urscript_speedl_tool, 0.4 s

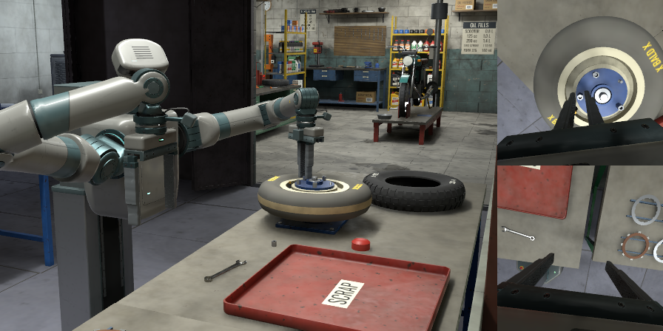R -199 343 1211, 0 100 0, -40 0 -92, 128. L 192 437 1990, 0 100 0, 59 0 -80, 22. Base. Camera 1354, 0 20 98, 100 0 0

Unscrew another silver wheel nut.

speedl(in_tool([0.000, 0.000, 0.000, 0.00, 0.00, 0.00]), a=5) # right
rq_move(0) # right
speedl(in_tool([0.000, 0.000, 0.001, 0.00, -0.01, 0.01]), a=5) # left
rq_move(211) # left
set_base([0.000, 0.000, 0.000])
